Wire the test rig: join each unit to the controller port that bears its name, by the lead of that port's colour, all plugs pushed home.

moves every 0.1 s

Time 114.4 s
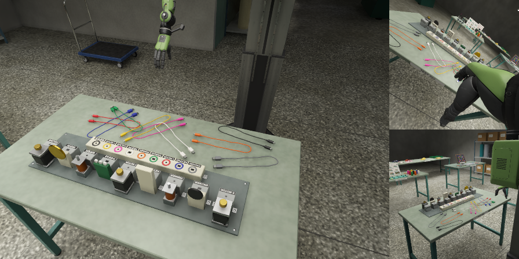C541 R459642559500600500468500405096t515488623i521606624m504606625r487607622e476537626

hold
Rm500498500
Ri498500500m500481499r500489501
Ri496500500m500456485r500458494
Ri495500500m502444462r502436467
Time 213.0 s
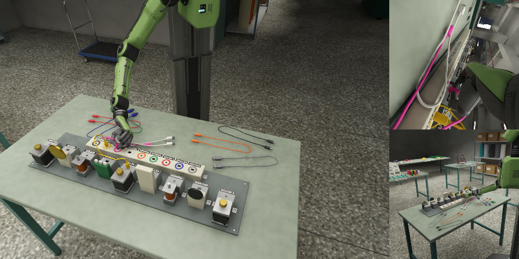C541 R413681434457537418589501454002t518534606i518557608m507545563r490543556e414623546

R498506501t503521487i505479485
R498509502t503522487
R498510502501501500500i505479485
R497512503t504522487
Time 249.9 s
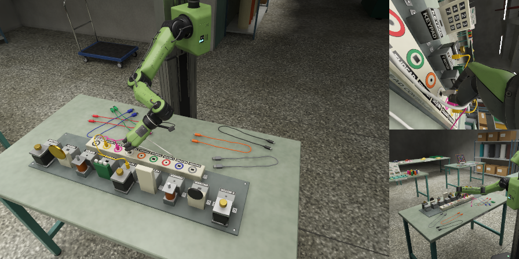C541 R428677430437574522461494408003t514534625i516558626m506546562r490543556e432645507

R501502502t501516495i502484494
R500502502t502516495
R500502501
R500504500500499500500
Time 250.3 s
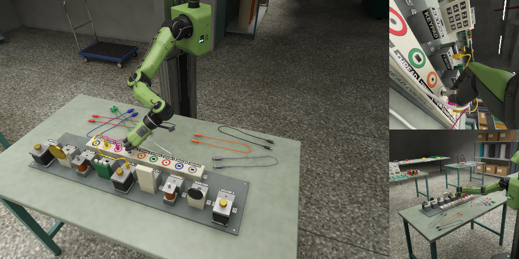C541 R428677431437574522461493408002t513534625i516557626m506546562r490543556e432645507

R500505500
R500504501
R500504501
R500504501t503519494i503482493
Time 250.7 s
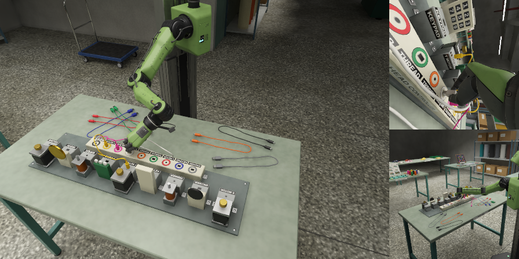C541 R428679431436574521461493408002t513534625i516557626m506546562r490543556e431646508

R501505501t504522492i504479491
Rt504525491i504476490
R500504500500500500500t504527490i505473488
Rt505529488i506471486
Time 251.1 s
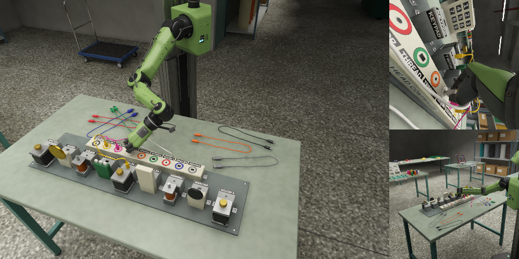C541 R428679431437574521462493408001t513536624i517558627m506546562r490543556e431646508

Ri505468484
hold
Ri506469485
R500503501
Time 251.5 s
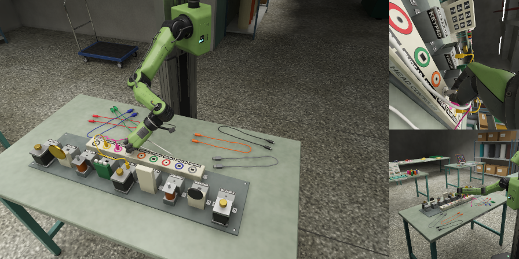C541 R428680431437575521462493408001t513536624i516558626m506546562r490543556e431646508

R501504502
R501506502
R501507502
R501507502501500500500
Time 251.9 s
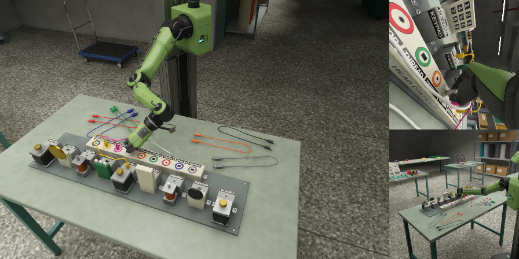C541 R429680431437575520462492408001t513536624i516558626m506546562r490543556e431646508

hold
hold
R499504500t503516494i503482493
R498502499500500500500t500502500i500498500
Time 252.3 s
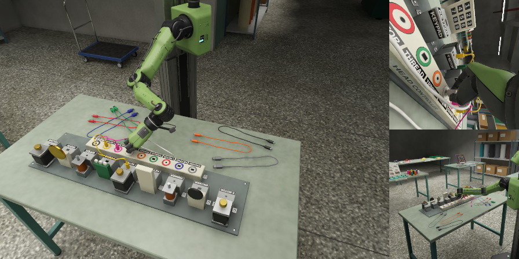C541 R429680431436575520462492408001t513536624i516558626m506546562r490543556e431646508

R498501499t500499500i500501500
R498501500500501500500t500498500i500503500
R498500500501501500500t501497499i500504499
R499497499t501494499i499507499m500500502r500499502
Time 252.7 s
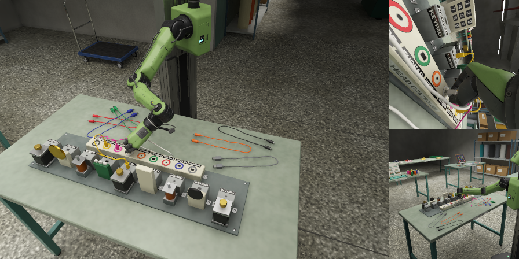C541 R428680431436574521461492408006t512533625i516561626m506546562r490543556e431646508

R500492499501501500500t502492499i499507499m500500504r500499505
R500489500501502500500t502496500i500504499m500499505r500497506
R500489500501502500500m500498508r500498506
R500490500501502500500i500499500m500499505r500499505
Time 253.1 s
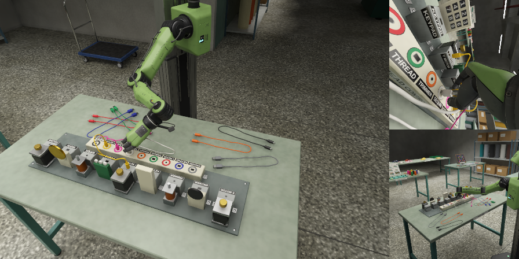C541 R428677431437574523459494409014t514527624i515567625m506544568r490540562e432645507

R500494500501501500500r500500504
Rm500500502
Rm500500502
Rm500500502
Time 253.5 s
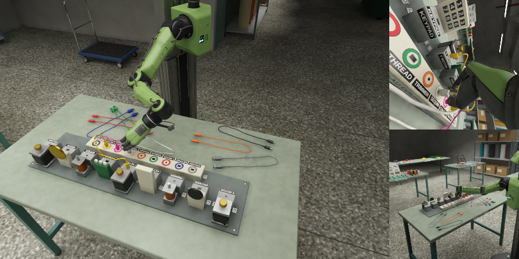C541 R428675431437574524458495409013t515527624i515567625m506544572r490540566e432644506

R501499500t500503500i500496500m500500503
R501499501t500508500i500492500
R501499501t501505499i501495499m500500501
R500499501t500501500i500497500
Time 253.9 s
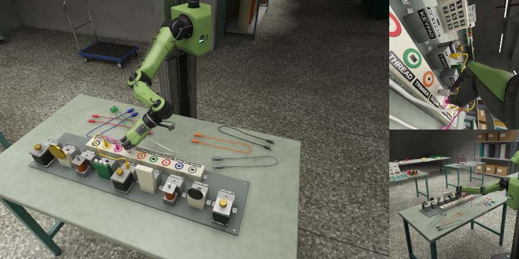C541 R428675431437574524458495409004t515533624i516560625m506544574r490540566e432644506

Rt500503500i500496500
R500500500t500502501i500497501
Ri500496500
R501501500t500502499i500497499
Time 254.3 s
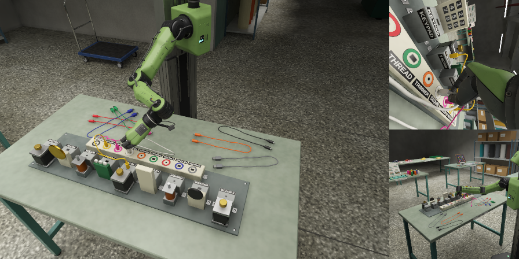C541 R428675431437574524458495409001t515535625i516557626m506544574r490540566e432644506

R501502500t501509498i502490497m500500499r500500499
R501504501t500502500i500501500m500500501r500500501
R501506502500499500500t500499500i500501500
R501508502t501506498i501493498m500500499r500500499
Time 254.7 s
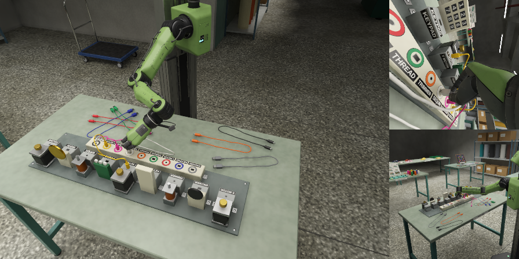C541 R428676432437574524459494409000t515536624i516557625m506544574r490540566e432645507

R501508501t501510496i502487496m500500497r500500497
R501510501t501506499i501492498
R501512501t501506499i501492498m500500497r500500497
R500515501501499499500i502490497m500500497r500500497
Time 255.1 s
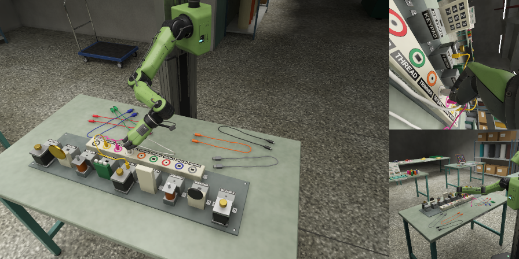C541 R429676432437574522460493409000t514539624i516557626m506544571r490540562e432645507

R500517501t502506498m500500497
Rt502504499i502490497m500500497r500501498
Rt502504499i502489497m500500497r500501498
Rt502503499i502490497
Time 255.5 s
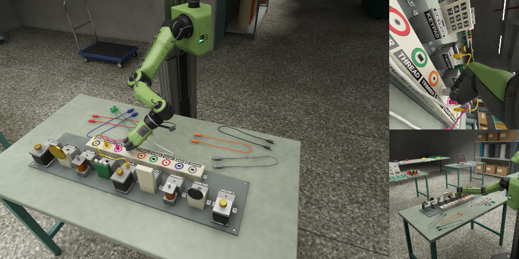C541 R429678432437574521461493408000t514540623i516559626m506544567r490541560e432645507

Rt502501500i502491498r500501499
R499511501t501500500i501493498
R498506499501500500500i500498499
R497502497t500499500i500501500m500500501r500499501
R499501496500499500500t500498500i500503500
R503499497500498499500t500498500i499505500
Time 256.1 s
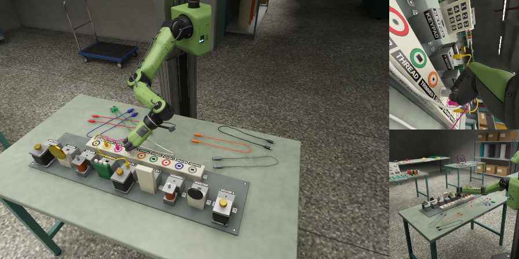C541 R428678431436574521461493408000t513537624i516559626m507544567r490541559e431645507

R507497497500497499500t501498500i499505500
R512494496500496498500t502488500i499510499m500500502r500500503
R515492496500495498500i500508499r500500504
R515491496500495498500t501491500i500505499m500500502r500500505
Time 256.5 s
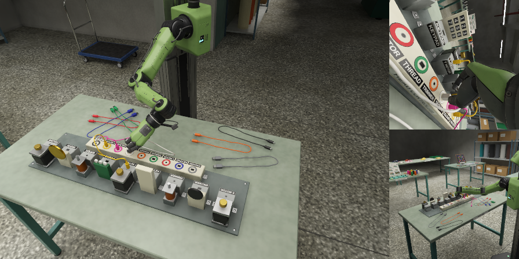C541 R433675429437576517466494406013t514528624i515568625m507544569r490541562e433645507

R509494498500497499500m500500502
Rm500500502
Rm500500502r500500501
Rm500500502
R503498499i500499500m500500502
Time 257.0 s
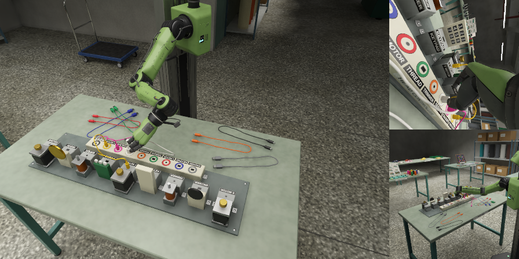C541 R435674428437576516469494405017t514525624i515570625m507544572r490541566e434645506

R514484496499498497500m500500502
R524472494499497495500
R519479496500497496500m499500502
R507492499
